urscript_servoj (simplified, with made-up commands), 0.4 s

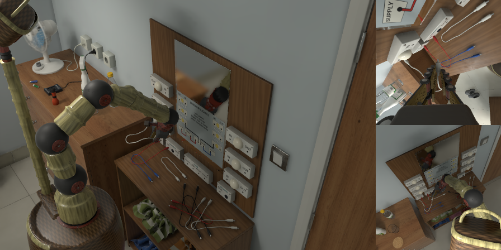R joints -2 -8 60 82 47 51 4, 548 176 225, 5 57 -82, -55 -67 -50, 11. Torso joints 236. Base. Camera -300 -1181 1513, 49 63 -60, 79 -62 0
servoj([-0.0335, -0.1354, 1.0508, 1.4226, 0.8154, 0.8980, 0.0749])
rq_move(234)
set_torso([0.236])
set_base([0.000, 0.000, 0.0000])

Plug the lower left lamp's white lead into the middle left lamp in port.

servoj([0.0139, -0.1348, 1.1097, 1.2934, 1.0489, 1.0940, -0.4638])
rq_move(255)
set_base([0.000, 0.000, -0.0006])
